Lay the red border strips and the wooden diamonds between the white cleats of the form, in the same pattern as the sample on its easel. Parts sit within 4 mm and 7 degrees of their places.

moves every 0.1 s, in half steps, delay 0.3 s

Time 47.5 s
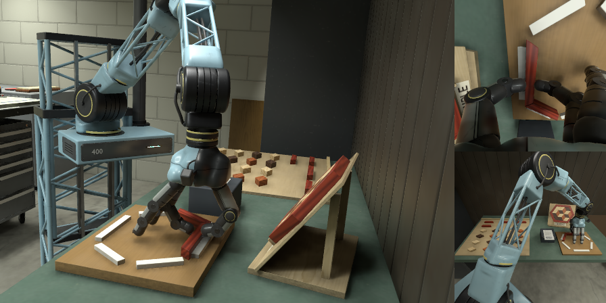C512 R491580430500600500403500524016t500479658i530612667m500518661r470611667e468456530

Ri500504496r500505496
Rm500500499
hold
Rr500504496
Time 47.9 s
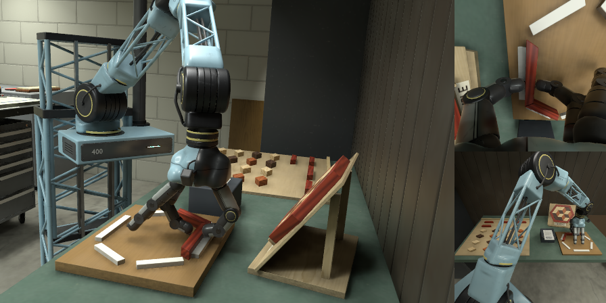C512 R491580430500600500403500524019t500478658i530622659m500520661r470624657e468456530

Rr500503497
hold
R501486503
R506468507t500501500r500503497
R521454530
R541450559r500503497
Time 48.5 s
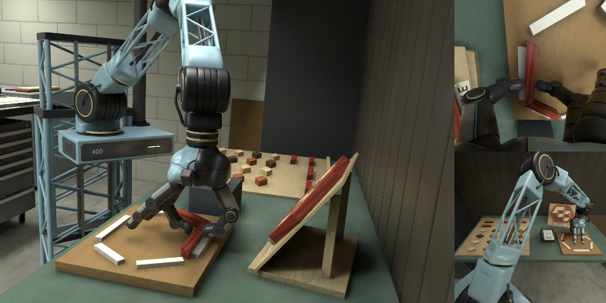C512 R491580430499600500403500524019t500478658i530624657m500520660r470620661e468456530

R560454585r500503497
R570464601r500503497
R574478607r500503497
R575484608
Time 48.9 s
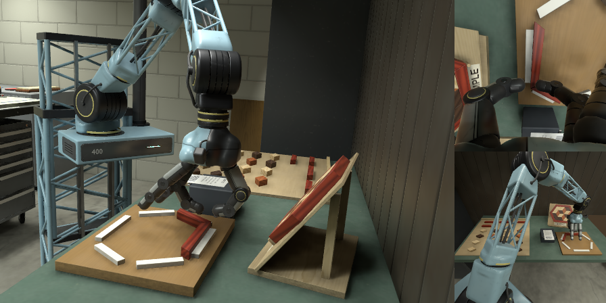C512 R499569441500600499403500524018t500479658i530624657m500520660r470618663e468448541

R575488608r500505496
R577492609r500506495
R577496609r500506495
R576498611r500505496
